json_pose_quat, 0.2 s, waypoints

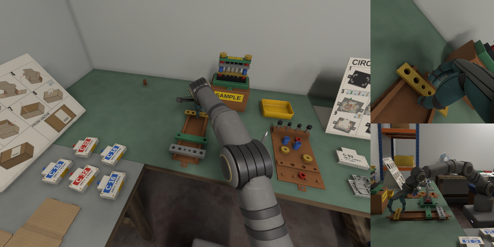R 637 260 830, 0 0 -100, 100 -1 0, 38, tips 13 14 105, 18 65 105, 4 64 105. Base. Camera 20 178 1344, 71 17 -69, 23 -97 0
{"arm": {"position": [0.637, 0.260, 0.830], "rotation": [0.000, -0.710, -0.705, 0.001], "gripper": 0.038, "thumb": [0.013, 0.014, 0.105], "index": [0.018, 0.065, 0.105], "middle": [0.004, 0.064, 0.105]}, "base": [0.000, 0.000, 0.000]}

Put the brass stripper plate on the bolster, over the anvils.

{"arm": {"position": [0.637, 0.260, 0.824], "thumb": [0.013, 0.015, 0.105], "index": [0.018, 0.064, 0.105], "middle": [0.004, 0.064, 0.106]}}
